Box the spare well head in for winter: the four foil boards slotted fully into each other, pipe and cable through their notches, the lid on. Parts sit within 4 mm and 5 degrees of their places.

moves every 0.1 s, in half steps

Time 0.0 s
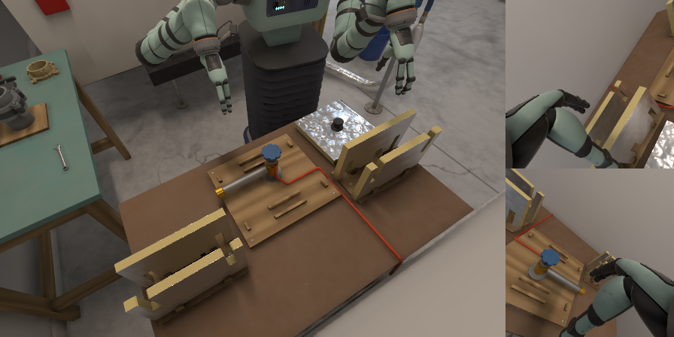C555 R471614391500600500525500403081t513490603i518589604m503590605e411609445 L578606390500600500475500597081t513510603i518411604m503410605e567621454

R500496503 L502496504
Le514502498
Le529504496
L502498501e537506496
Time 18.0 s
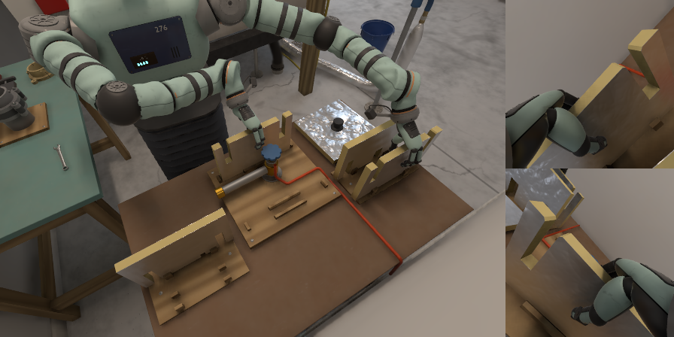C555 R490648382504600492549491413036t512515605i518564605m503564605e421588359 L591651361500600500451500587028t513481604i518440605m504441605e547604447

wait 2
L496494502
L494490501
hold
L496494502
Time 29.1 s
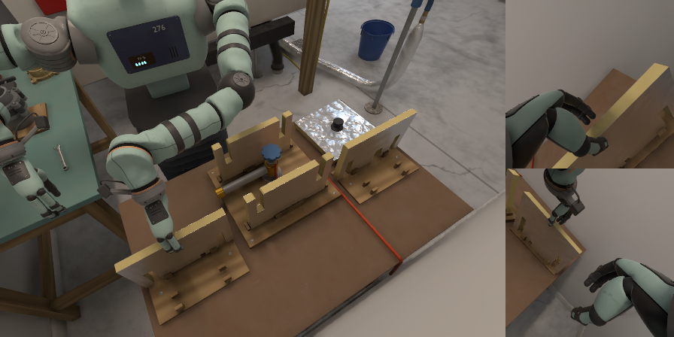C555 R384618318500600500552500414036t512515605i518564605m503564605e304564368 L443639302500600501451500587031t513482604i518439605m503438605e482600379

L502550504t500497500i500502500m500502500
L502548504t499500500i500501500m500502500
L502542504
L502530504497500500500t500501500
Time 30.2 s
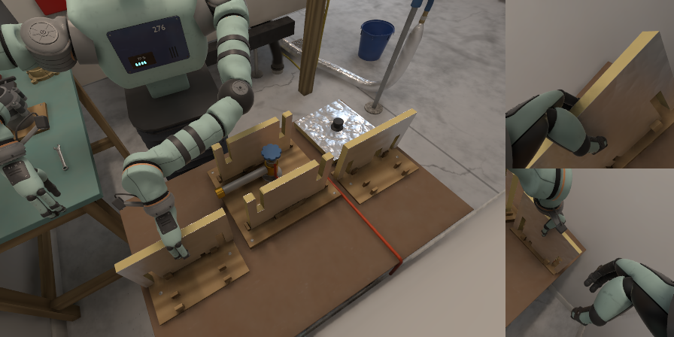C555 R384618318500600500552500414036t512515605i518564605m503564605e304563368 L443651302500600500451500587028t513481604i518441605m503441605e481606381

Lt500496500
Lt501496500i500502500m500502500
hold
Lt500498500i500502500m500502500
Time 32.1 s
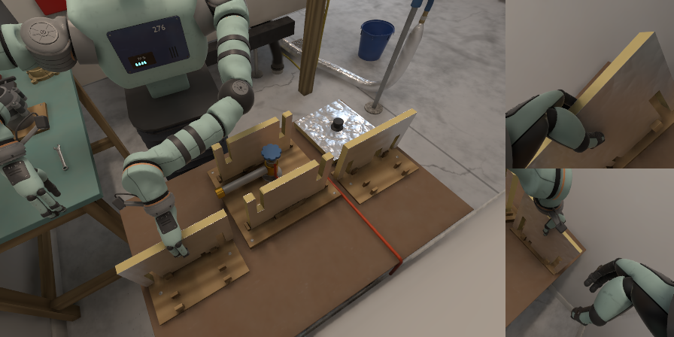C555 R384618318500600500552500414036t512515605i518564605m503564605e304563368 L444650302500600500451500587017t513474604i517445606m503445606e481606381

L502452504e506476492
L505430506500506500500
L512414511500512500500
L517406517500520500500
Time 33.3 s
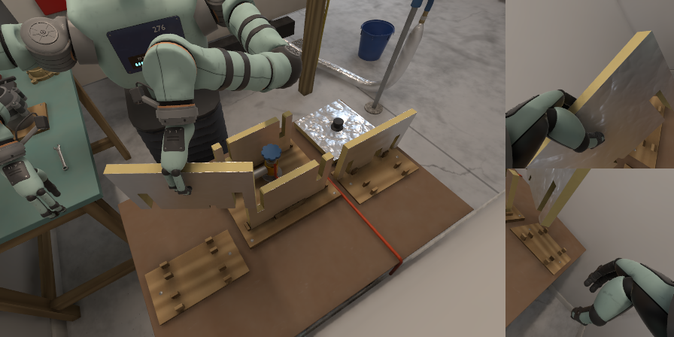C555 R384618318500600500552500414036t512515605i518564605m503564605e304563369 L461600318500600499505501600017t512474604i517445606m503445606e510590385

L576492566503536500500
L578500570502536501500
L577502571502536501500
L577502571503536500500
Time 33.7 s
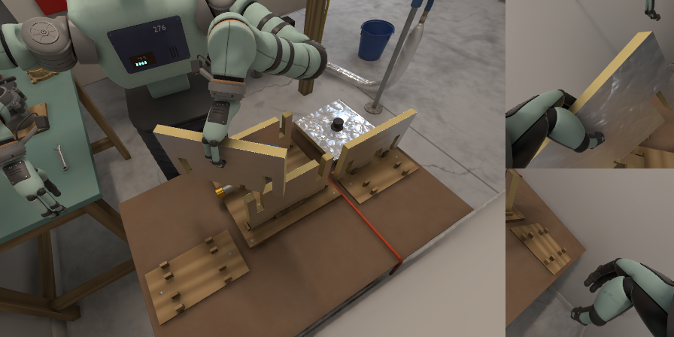C555 R384618318500600500552500414036t512515605i518564605m503564605e304563369 L478601333500600499532501595017t512474604i517445606m503445606e527595399

L578502570503536500500
L578502570502536501500e548526571
L578504570502536501500e541524570
L578504570503536500500e537516570
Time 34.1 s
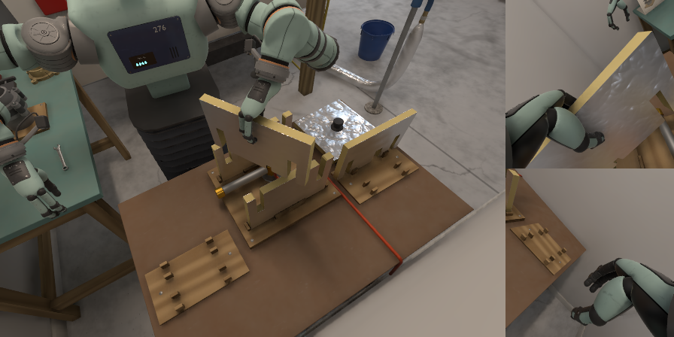C555 R384618318500600500552500414036t512515605i518564605m503564605e304564369 L494602348500600499557501582017t512474604i517445606m503445606e538600415

L578502570503536500500e532508569
L577502568503536500500e529504567
L577502568503536500500e526500564
L577504568503536500500e521496561
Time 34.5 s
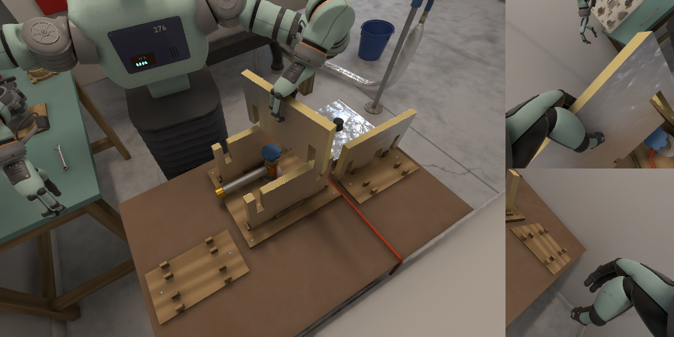C555 R384618318500600500552500414036t512515605i518564605m503564605e304564369 L511602363500600499577500564017t512474604i517445606m503445606e545602430

L572502565503534500500e517492556
L556500552502526501500
L538500536500518500500
L519500518501510498500
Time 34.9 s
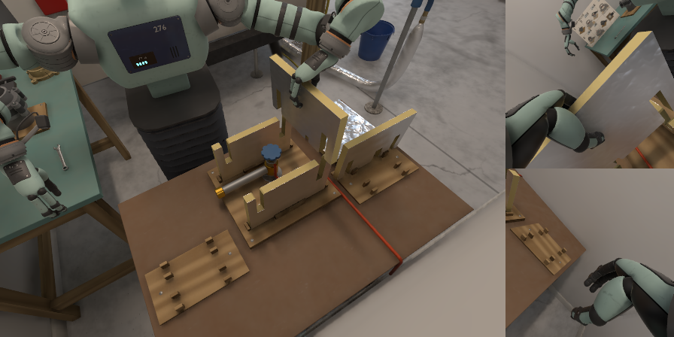C555 R384618318500600500552500414036t512515605i518564605m503564605e304564369 L522603373500600499587501549017t512474604i517445606m503445606e548601441

L505498506
hold
hold
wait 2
L499498502
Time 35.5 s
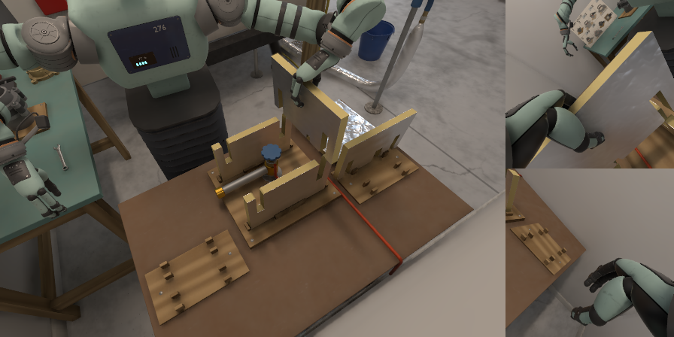C555 R384618318500600500552500414036t512515605i518564605m503564605e304564368 L522603373500600500587500549017t512474604i517445606m503445606e548600441

hold
L499498502
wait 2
L498506503497500505500
L499516504496500509500
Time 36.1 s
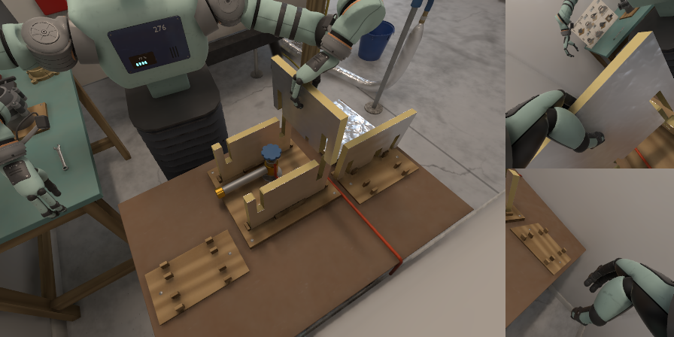C555 R384618318500600500552500414036t512515605i518564605m503564605e304564368 L522605373498600498587503549017t512474604i517445606m503445606e548601442

L500532503496500509500
L499550502495500507500
L499570502e476564510
L500580503e471568509
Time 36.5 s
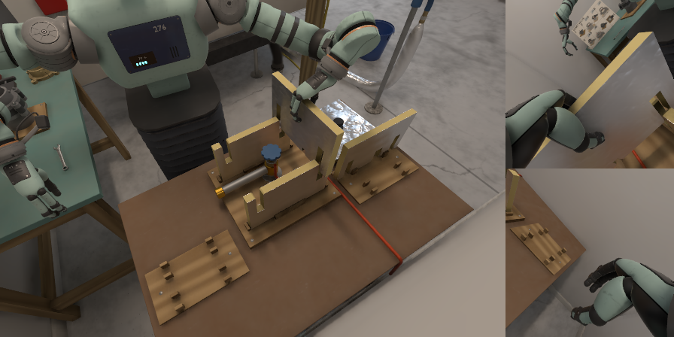C555 R384618318500600500552500414036t512515605i518564605m503564605e304564368 L522618373493600496587508549017t512474604i517445606m503445606e544612444

L498570503500500500500
L498552503
L499538502
L499528502
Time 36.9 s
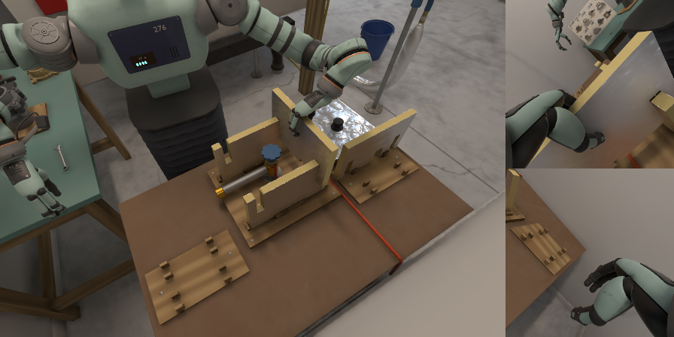C555 R384618318500600500552500414036t512515605i518564605m503564605e304564368 L522630373493600496587508549017t512474604i517445606m503445606e540622446

L499514502
L499502502
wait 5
L499496502
hold
hold
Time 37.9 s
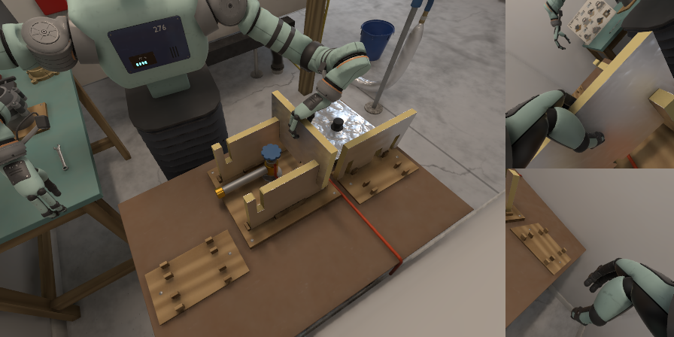C555 R384618318500600500552500414036t512515605i518564605m503564605e304564368 L522631373493600496587508549017t512474604i517445606m503445606e539623447

L499512502
L499530502
L499540502e477532501
L500544503e474536499
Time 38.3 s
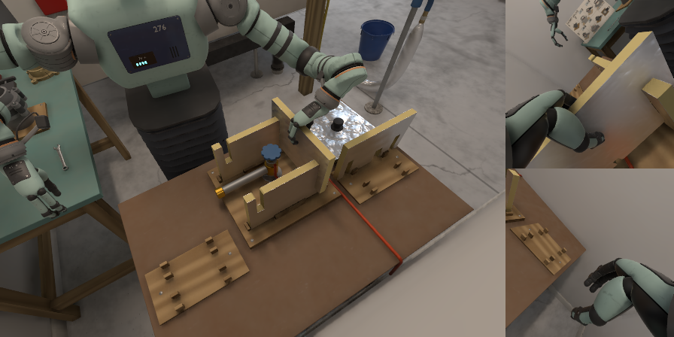C555 R384618318500600500552500414036t512515605i518564605m503564605e304564368 L522638373493600496587508549017t512474604i517445606m503445606e536627447

L500546503
L499542502
L499532502
L499522502
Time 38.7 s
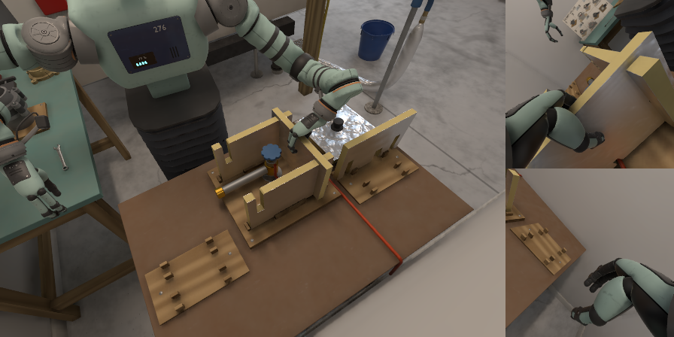C555 R384618318500600500552500414036t512515605i518564605m503564605e304564368 L522647373493600496587508549017t512474604i517445606m503445606e532633448

L499510502
hold
hold
R523500502500502500500 L500498503t499500500
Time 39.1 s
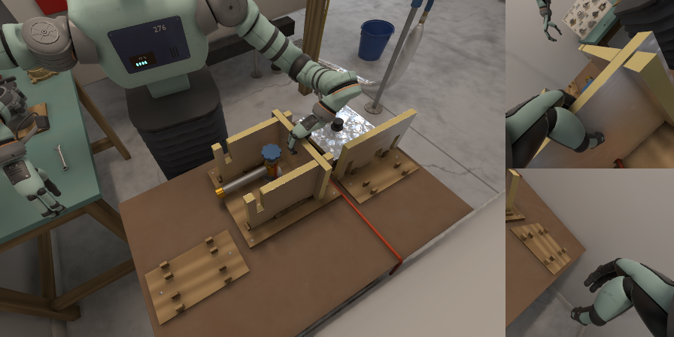C555 R384618318500600500551500414036t512515605i518564605m503564605e304564368 L522648373493600496587508549017t512474604i517445606m503445606e531634448

R550502501500506500500 Lt499500500i500501500m500501500
R579506499500508500500 Lt500501500i500499500m500499500
R596508499500508500500 Li500498500m500498500
R605508500500508500500 Lt500502500i500497500m500497500
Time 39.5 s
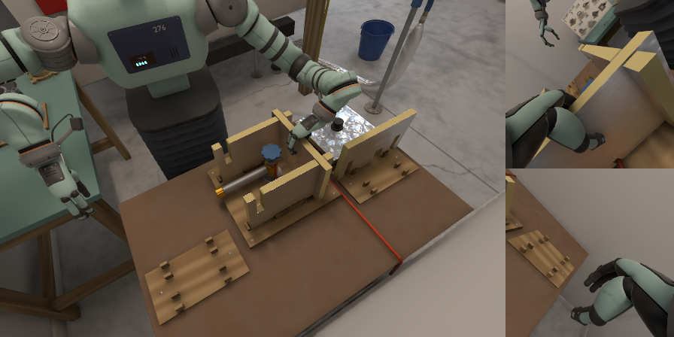C555 R403621318500600501546501411036t512515605i518564605m503564605e315572354 L522648373494600496587507549020t512476604i517444606m503444606e531634448

R606508501500510500500 Lt500502500i500497500m500497500
R605506500498510499500 Lt500506500i500494500m500494500
R604506502497510500500 Lt501508500i500493499m500493499
R604508502497510500500 Lm500495499
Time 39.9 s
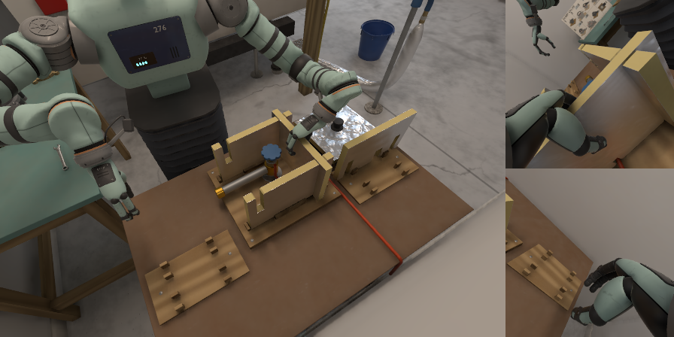C555 R426623317499600501539501408036t512515605i518564605m503564605e339578339 L522648373494600496587508549032t512482605i517437606m503437606e531634448

R605508500498508499500 Li500498500
R605508500498508499500 Lt500502500
R603508499498510499500
R603508499500510497500
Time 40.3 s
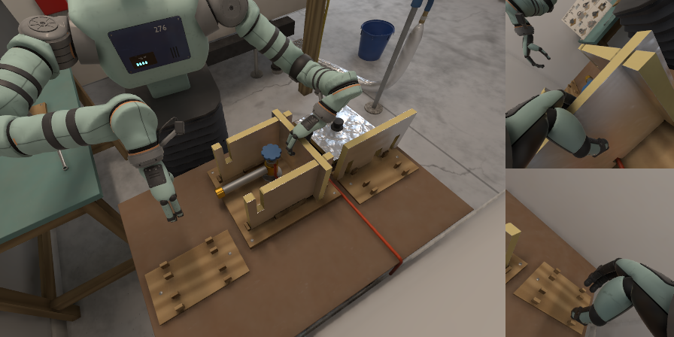C555 R450625317499600501532501405036t512515605i518564605m503564605e364580334 L522649373493600496587508549036t513485605i517436606m503436605e531634448

R602508501500510497500 L497494500
R602510501498510499500 L497484500500492500500
R602508498498508499500 L499472502501484498500
R602508498500508497500 L499458502501476498500
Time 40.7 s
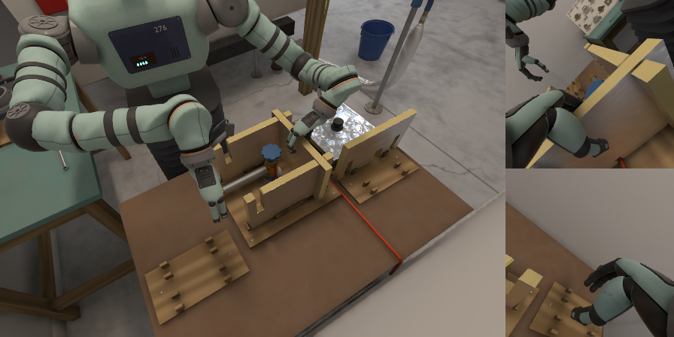C555 R473628317498600501526502403036t512515605i518564605m503564605e389582338 L522645373495600496583507556036t513485605i517436606m503436605e532633449

R596508499498508496500 L500446500501470498500e512484504
R573506500497508498500 L500442500504468498500e516480501
R549502500 L500442500504466498500e520474502
R523500499 L498442499504466498500e523472502
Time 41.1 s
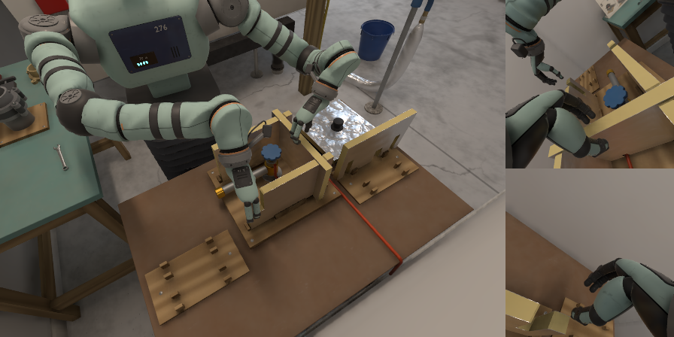C555 R489630317499600501521501402036t512515605i518564605m503564605e408583348 L523633372497600498566504575036t513485605i517436606m503436605e536628451

L498440499502466497500e524466500
R495496497500500497500 L498442499502466497500e524462500
L498444499503468500500e523460499
L500456500503476500500e517468497
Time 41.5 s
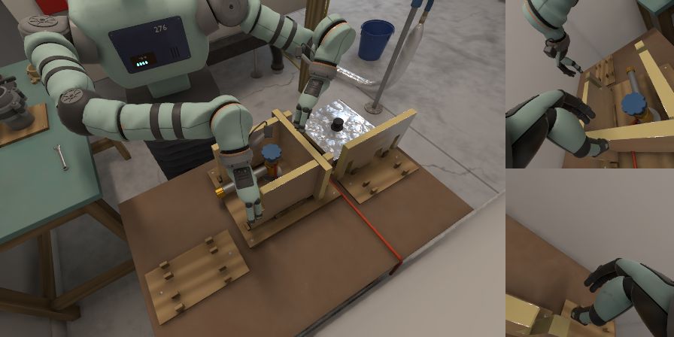C555 R489629316500600500521500402036t512515605i518564605m503564605e409583348 L523621372499600500545501589036t513485605i517436606m503436605e541619451

L500470503501484498500
L499484502
hold
hold
hold
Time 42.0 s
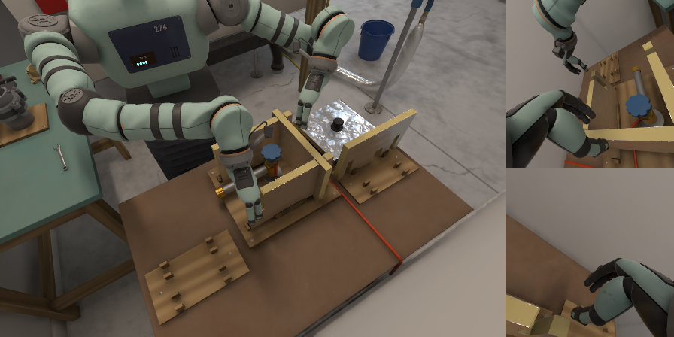C555 R489630316500600500521500402036t512515605i518564605m503564605e409583348 L524618372500600500541500591036t513485605i517436606m503436605e543616451

hold
R494496501
R493496500
hold
hold
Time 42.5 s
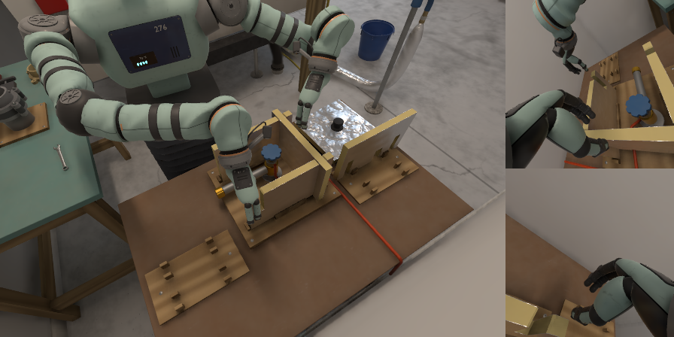C555 R488629316500600500521500402036t512515605i518564605m503564605e408583348 L524618372500600500541500591036t513485605i517436606m503436605e543616451

hold
B500502501
B500510507
B499522514
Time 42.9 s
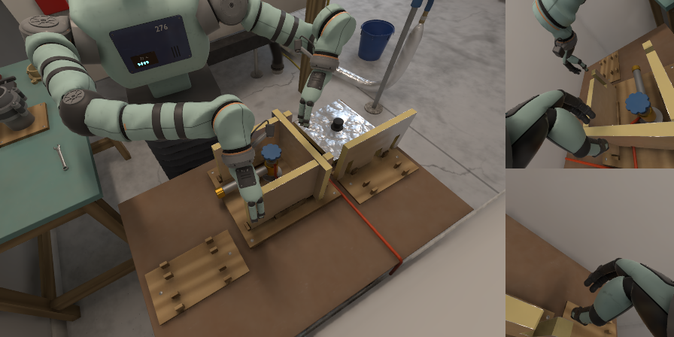C555 R492629318500600501523501403036t512515605i518564605m503564605e411583349 L526618374500600500540499592036t513485605i517436606m503436605e545616453

B498534521
B497545528
B496553533
B496558537
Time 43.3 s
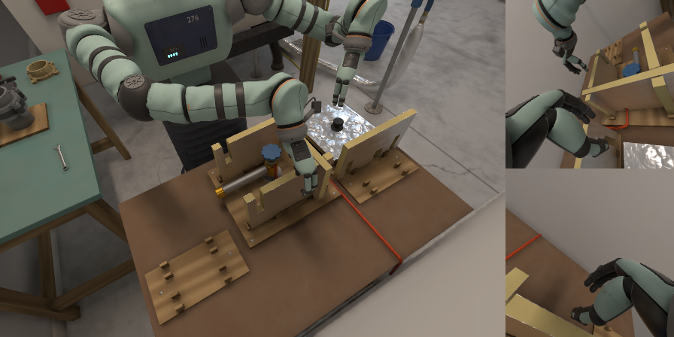C555 R524630335500600500531500405036t512515605i518564605m503564605e436583357 L553619394500600500531500595036t513485605i517436606m503436605e561616472

L496496502 B495561539
B495562539
B496561538
B496556536
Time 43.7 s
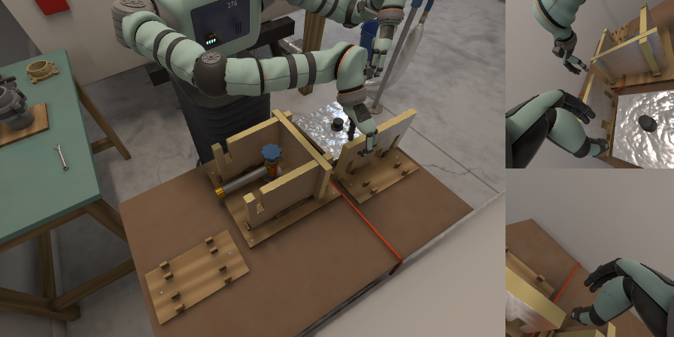C555 R560629361500600500542500409036t512515605i518564605m503564605e471583372 L582618423500600500520500598036t513485605i517436606m503436605e581616501

B496549531
B497540525
B498529518
B499516511
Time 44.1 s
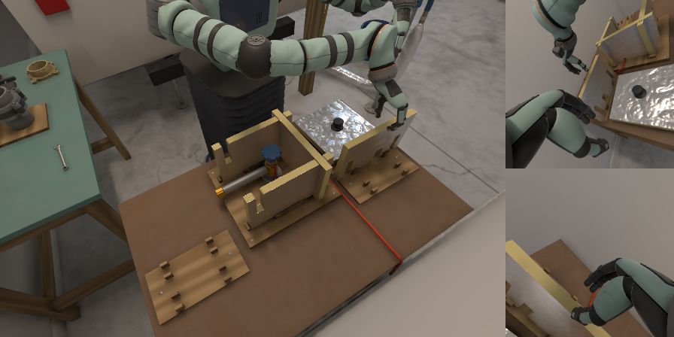C555 R581629378499600500548500412036t512515605i518564605m503564605e492583384 L598619442499600500513500599036t513485605i517436606m503436605e593616521

hold
hold
hold
hold
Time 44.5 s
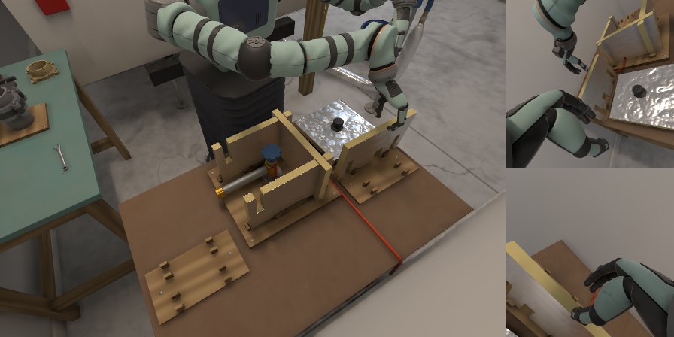C555 R580630378500600501549501413036t512515605i518564605m503564605e494583385 L597618442500600500513500599036t513485605i517436606m503436605e594616523

hold
hold
hold
hold
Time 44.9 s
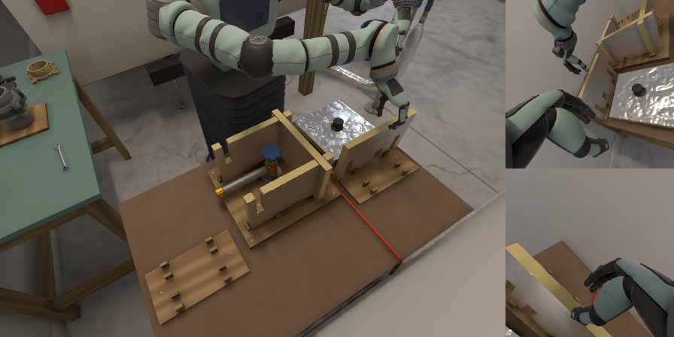C555 R581630379500600500549500413036t512515605i518564605m503564605e495583386 L598618442500600500513500599036t513485605i517436606m503436605e593616523

hold
hold
hold
hold
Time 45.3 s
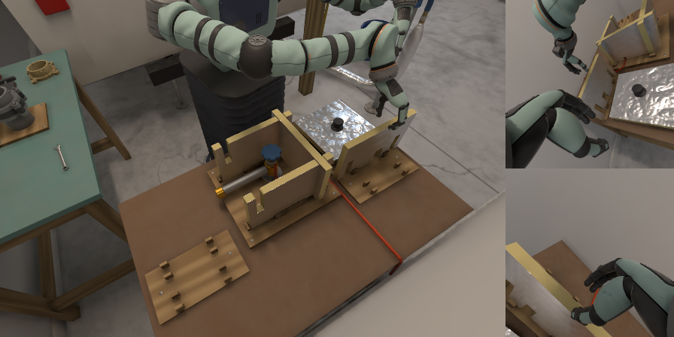C555 R581630378500600500549500413036t512515605i518564605m503564605e495583386 L598618442500600500513500599036t513485605i517436606m503436605e593616523

hold
hold
hold
R499514504t501504500i500497500m500496500
R501534508i500496500
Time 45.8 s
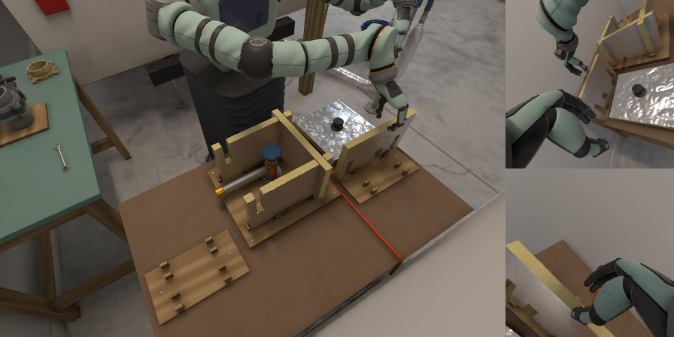C555 R581632379500600500549500413033t512517605i518563605m503562605e495584386 L598618442500600500513500599036t513485605i517436606m503436605e593616523

R500546507t500502500i500500501m500499500
R498550503t500506499i500498500m500499500
R496552502t500501500m500499500
R496552502
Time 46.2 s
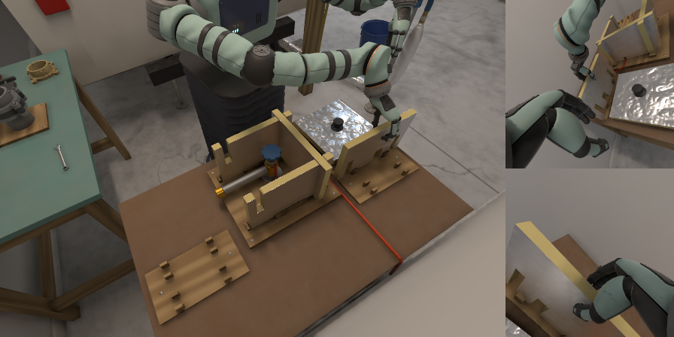C555 R581644380499600500549501413027t513521604i518561605m503560605e496590388 L598618442500600500513500599036t513485605i517436606m503436605e593616523

R497544500t500498500
R496532499
R494518501
hold
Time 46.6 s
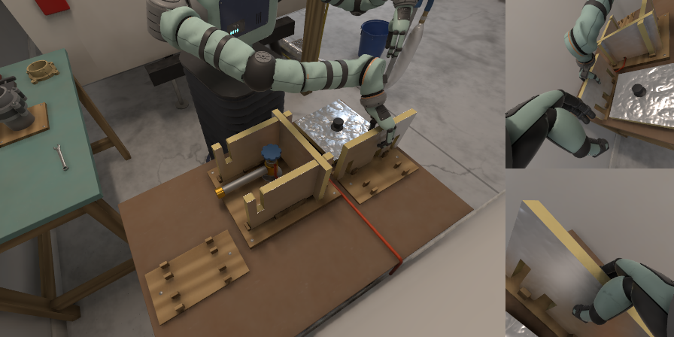C555 R581651380500600500549500413028t513519604i518560605m503560605e496595390 L598618442500600500513500599036t513485605i517436606m503436605e593616523

hold
hold
Rt500504500i500498500m500498500
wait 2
Rt501504500i500498500m500498500
